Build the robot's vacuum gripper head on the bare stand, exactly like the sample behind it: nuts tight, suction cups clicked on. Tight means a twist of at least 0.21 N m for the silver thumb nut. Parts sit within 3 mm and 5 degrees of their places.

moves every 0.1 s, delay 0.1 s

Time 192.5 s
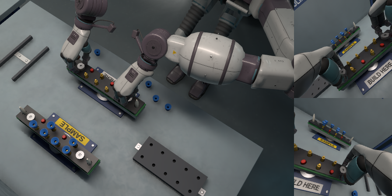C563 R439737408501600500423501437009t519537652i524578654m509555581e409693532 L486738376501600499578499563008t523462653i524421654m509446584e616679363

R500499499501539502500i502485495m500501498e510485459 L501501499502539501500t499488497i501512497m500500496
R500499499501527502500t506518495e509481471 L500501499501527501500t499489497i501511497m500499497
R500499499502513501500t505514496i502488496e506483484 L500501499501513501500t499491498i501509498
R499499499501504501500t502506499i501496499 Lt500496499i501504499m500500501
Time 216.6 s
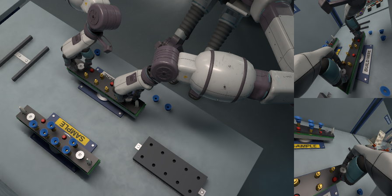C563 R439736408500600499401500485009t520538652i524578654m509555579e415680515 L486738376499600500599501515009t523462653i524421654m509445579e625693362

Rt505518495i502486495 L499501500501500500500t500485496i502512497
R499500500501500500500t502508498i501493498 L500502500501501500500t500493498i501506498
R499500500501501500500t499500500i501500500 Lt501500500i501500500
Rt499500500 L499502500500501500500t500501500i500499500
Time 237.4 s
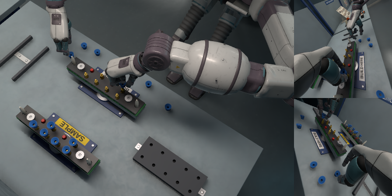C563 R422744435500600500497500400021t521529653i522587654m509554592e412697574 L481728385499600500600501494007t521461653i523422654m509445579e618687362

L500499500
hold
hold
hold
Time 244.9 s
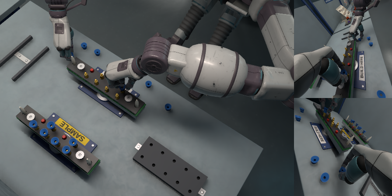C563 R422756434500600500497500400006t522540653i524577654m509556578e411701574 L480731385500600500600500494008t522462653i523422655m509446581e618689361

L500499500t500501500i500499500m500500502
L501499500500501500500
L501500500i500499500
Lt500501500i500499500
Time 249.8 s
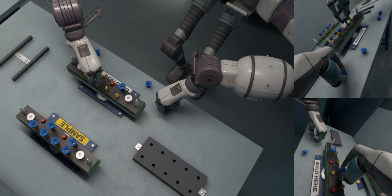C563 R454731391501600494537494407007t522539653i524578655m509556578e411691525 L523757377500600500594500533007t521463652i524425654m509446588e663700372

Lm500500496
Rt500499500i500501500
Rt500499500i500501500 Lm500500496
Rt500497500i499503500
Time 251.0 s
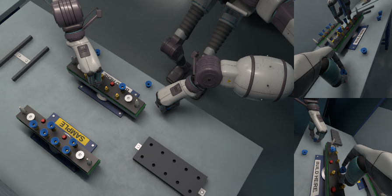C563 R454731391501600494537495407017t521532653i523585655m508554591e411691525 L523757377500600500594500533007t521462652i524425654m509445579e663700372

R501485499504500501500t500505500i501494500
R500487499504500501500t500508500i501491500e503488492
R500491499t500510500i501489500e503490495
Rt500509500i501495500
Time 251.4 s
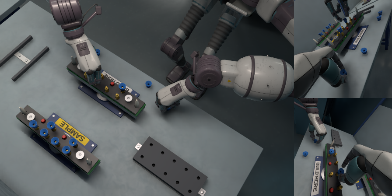C563 R455726391500600499537499407011t521536653i523580655m509554593e412687522 L523757377500600500594500533007t521462652i524425654m509445579e663700372

Rt500503500i501495500
R499502500t500503500
R500505500t500501499i500496499m500500499
R500508500t499500500i500499500m500499500
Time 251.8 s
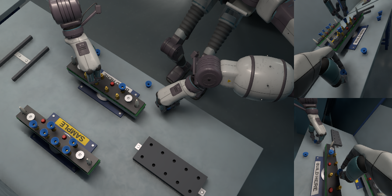C563 R454725391500600500537500407000t522543653i524572655m508555593e412686522 L523757377500600500594500533007t521462652i524425654m509445579e663700372

R500509500t499500500i500499500m500499500
R499511501t500503499i500497499m500500499
R499513501t501507498i501493498m500500496
R499515500t501508498i501491497
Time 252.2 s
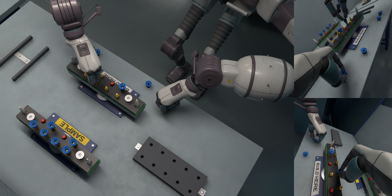C563 R455727391500600499537499407000t521545653i524570655m508554593e412687522 L523757377500600500594500533007t521462652i524425654m509445579e663700372

R499515500m500500496
Ri501493498m500500497
R498509501t501500500i500499499m500500499
R498503501t500491501i499509501m500500503
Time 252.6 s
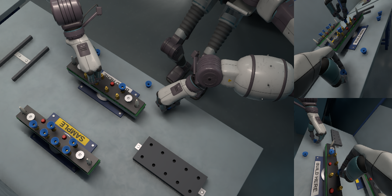C563 R455727391500600498537499407000t521547652i525569654m508554588e412688522 L523757377500600500594500533007t521462652i524425654m509445579e663700372

R498498500t500484501i498515500m500499504
R499495500t500483501i498517501m500499504
R500494500t500488501i498513501m500500503
Rt500496500i499505500m500501502 Lt502492498m500499499
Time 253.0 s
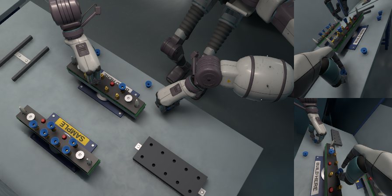C563 R454726391500600500537500407013t521535653i523581654m509553591e412687522 L523757377500600500594500533007t521462652i524425654m509445579e662700372

Ri500501500
R500502500i500499500
R500506500i500499500e500498500
R500510500
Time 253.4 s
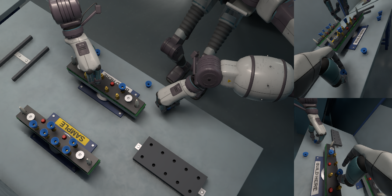C563 R454725391500600500537500407019t522531653i523586655m509554593e412687521 L523757377500600500594500533008t522462652i524425654m509444578e663700372

R500511500
R500511500t500501500i500498500
R500508500t500504500i501495500
Rt500508500i501492500
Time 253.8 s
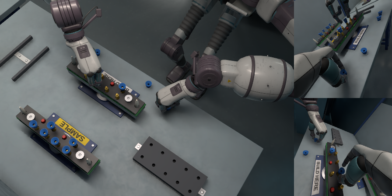C563 R454730391500600500537500407019t522531653i523586655m509554593e412688522 L523757377500600500594500533008t522462652i524425654m509444578e663700372

R500501500500501500500t500510500i501495500
Rt500503500i500495500
Rt500499500i500498500
Rt500501499i500497499m500500499
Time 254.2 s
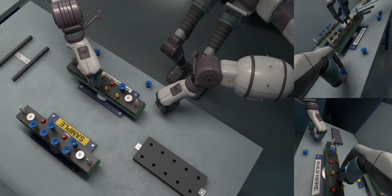C563 R454731391500600500536500407009t522537653i524579655m509554593e412689522 L523757377500600500594500533008t522462652i524425654m509444578e663700372

Rt501506498i501494498m500500496
Rt501509498i501492498
R500498501i501493498m500500496
R500497501m500500496
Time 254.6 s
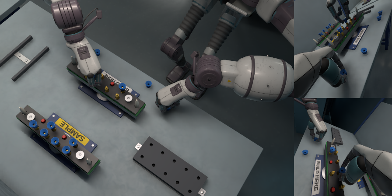C563 R454731391500600500536500407008t522537653i524577654m509554590e412689522 L523757377500600500594500533008t522462652i524425654m509444578e663700372

R500496500t500508498i501492498m500500496
R500494500m500500496
Rm500500496
hold
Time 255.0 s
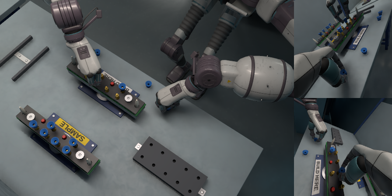C563 R454730391500600500536500407008t522538653i523577655m509555585e412688522 L523757376500600500594500533008t522462652i524425654m509444578e663700372

Rm500500496
hold
Rt500506498i501494498
R501498500t500502500i500498500m500500501
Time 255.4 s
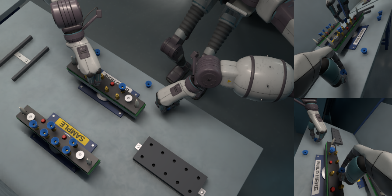C563 R454730391500600500536500407008t522537653i523578655m509555580e412688522 L523757376500600500594500533008t522462652i524425654m509444578e663700372

R501499500t500499500i500501500m500500502
hold
R500500500500501500500i500501500
R500501500t500499500i500501500
Rt500497500i499503500
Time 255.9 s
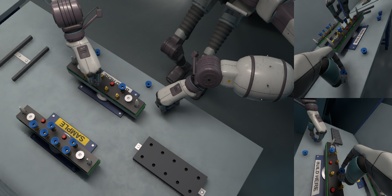C563 R454730391500600500536500407011t521535653i523579655m509555582e412688522 L523757377500600500594500533008t522462652i524425654m509444578e663700372

Rt500494500i499506500m500500503
Rm500501505
Rt500498500m500501505
R500499501m500501504 L500499500
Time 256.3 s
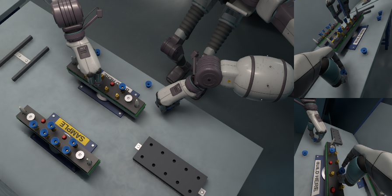C563 R454730391500600500535500406018t521531653i523584655m509555585e412688522 L523757377500600500594500533008t522462652i524425654m509444578e663700372

R500494501 L499494500
R499488504500501500500t500499500i500501500m500500503 L497486501
R495484514500503500500t500498500i500502500 L491474502500501500500
R491484526500505500500m500500502 L483465503500503500500
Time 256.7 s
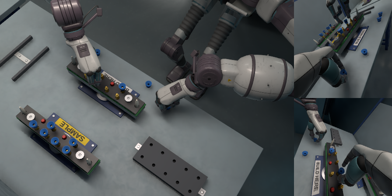C563 R454728391500600500535500406020t521531653i522586655m509555589e412688523 L523755377500600500594500533008t522462652i524425654m509444578e662699372

R486493538500507500500m500500502e496494540 L475459505500505500500e474481491
R484503545500508499500e496497549 L468459506500507500500
R483511549500509499500m500499502 L463461507500508500500
R483517550501509500500 L460465507500508499500
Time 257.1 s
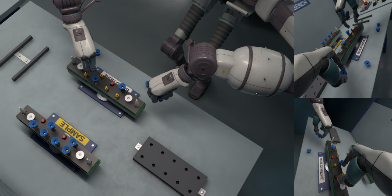C563 R449724406500600499526499403022t521529653i522588655m509555592e410685538 L513739378500600500596500526008t522462652i524425654m509444578e652693368

R483518549501509500500 L457467507500508500500e454479491
R484520549501509500500 L455472507500509500500
R484522548501509500500e505514554 L453478508500509500500
R484523547501509500500e509512553 L451486508500510500500
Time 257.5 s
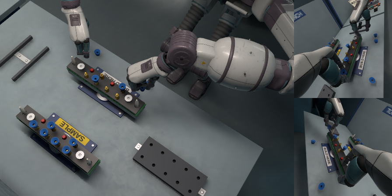C563 R443732426500600500513500401022t521529653i522588655m509554593e410691561 L496725381500600501599500514008t522462652i524425654m509444578e633685364

R485523544500508500500e511512550 L449494508499510500500
R487522539500507500500 L451502508500510500500
R490515528501505500500 L459505507500508501500
R494510518501504500500 L470511505500506501500
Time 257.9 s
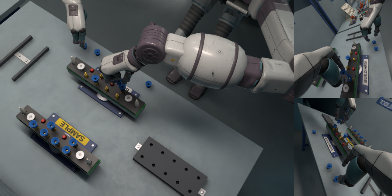C563 R436741445500600499501499400022t521529653i522588655m509554593e414697582 L475722385501600500600499500008t522462652i524425654m509444578e611682362

R498504508 L484515501
L494514500
L499509500
L500503500500501501500
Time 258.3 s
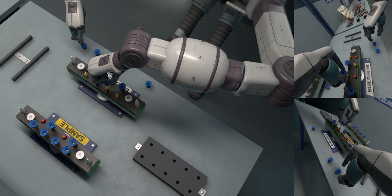C563 R435744450500600500497500400022t521529653i522588655m509554593e416699588 L466727386501600501600499494008t522462652i524425654m509444578e603686362

hold
hold
hold
R500502497 L501501500499500501500
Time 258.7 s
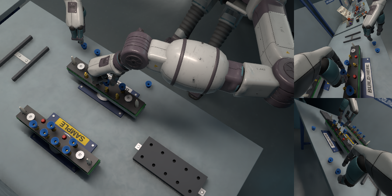C563 R435744450500600500497500400022t521529653i522588655m509554593e416699588 L466728386500600501600500494008t522462652i524424655m509444578e603686362

R500504493500500499500 L501502500499500502500
R500510492 L501503500499500503500
R500517494 L500504500499500503500
R499521497 L498506499
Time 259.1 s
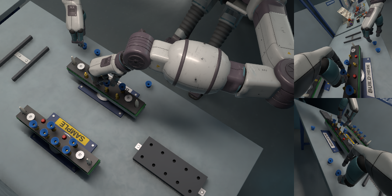C563 R435747447501600500497500400022t521529653i522588655m509554593e415699585 L466728386497600499600503494009t522463652i524424655m509444578e605687362

R499522500 L496509498500500501500e498501500
R500518501e500501503 L497509499
R500512500t500501500i500497500e500500501 L500507500e500503500
R500504499t500505500i500493500 L501503500
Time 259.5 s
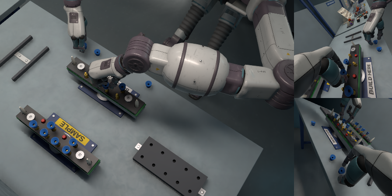C563 R434755447501600500497500400022t521529653i522587655m509554593e414701585 L465732385496600499600504494009t522463652i524424655m509444578e605688361

R500502500500501500500t500508500i501490500
Rt500511500i501493500
R500500500500500500500t500506500i501493500
Rt500499500i500498500
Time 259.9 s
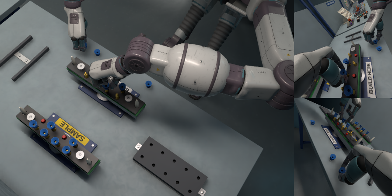C563 R434756447501600500496500400009t521537653i523579655m509554593e414701585 L465732385495600499600505494009t522463652i524424655m509444578e605689361

Rt501500499i501494498m500500499
Rt501505498i501492497m500500497
Rt501509497i501491497m500499496
Rt501510498i501493498m500500496 Lt502494499i501506498
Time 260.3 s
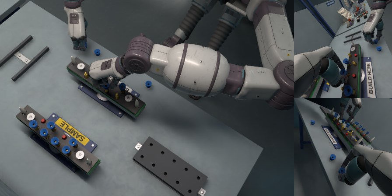C563 R434756447500600500497500400009t522536653i524575654m509554591e414701585 L465732385495600499600505494009t522463652i524424655m509444578e605689361

Rm500500496 Lt500498500i500502500
Rt500508498m500500496 Lt500501500i500499500
Rm500500496
Rm500500496 Lt500501500i500499500
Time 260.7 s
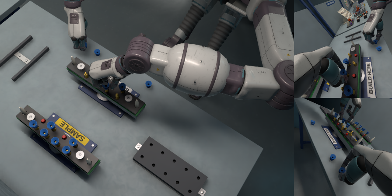C563 R434756447500600500497500400007t522538652i524576654m509554586e414701585 L465732385495600499600505494011t521464653i523422655m509444578e605689361

Lt500501500
Rm500500496 Lt500503500i499497500
Lt500505500i499496500
Lt500504500i499495500m500500502
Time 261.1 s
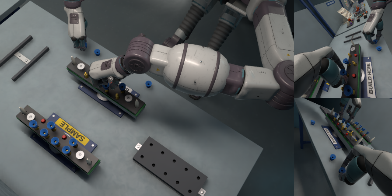C563 R434756447500600500497500400007t521538652i524576654m509554582e414701585 L465732385495600499600505494013t521466653i523421655m509444578e605689361

Rm500501498 Li499496500m500504505
Lt500500501i500497500m500502509
Lm500502509
L500499500m500499507
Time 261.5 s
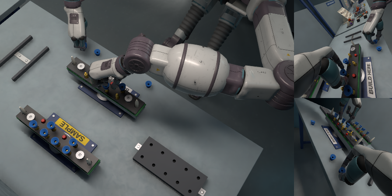C563 R434756447500600500497500400007t521538652i524576654m509555579e414701585 L465732385495600499600505494018t521469653i523416655m509447585e605689361

L500494500500500499500m500499506
L500489500500499497500t500497500i500503500
L499486500500499497500t500494500i500506500
L499486500501500497500t500491500i501509500
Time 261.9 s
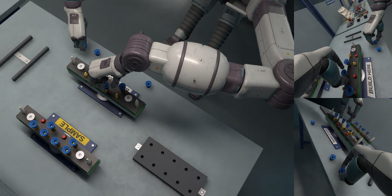C563 R434756447500600500497500400007t521538652i524576654m509555579e414701585 L466729385498600499600502494016t521467654i523416655m509446592e604688362

L500491500501500498500t500489500i501511500
L500496499t500495500i501506500
L500500499t500495500i501505500
L500502500t500497499i500504499
